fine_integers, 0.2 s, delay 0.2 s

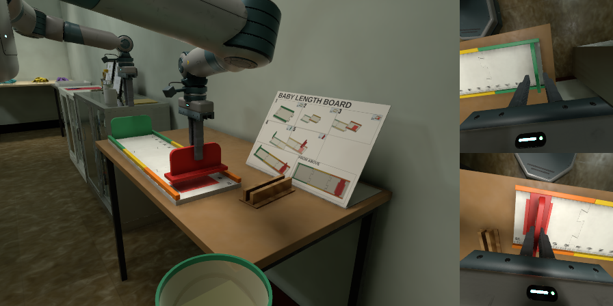R 528 44 104, 0 0 -100, -10 99 0, 12. L 469 686 177, 0 -1 -100, -9 100 -1, 36. Base. Camera 205 -730 383, 47 83 -31, 87 -49 1
52847,4427,10440,-1629,31350,58,1168,46877,68620,17674,-1483,31373,-120,3562,0,0,0

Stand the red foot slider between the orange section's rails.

52864,4559,10113,-1485,31407,-40,12,46888,68599,17677,-1481,31370,-120,3562,2,-1,2
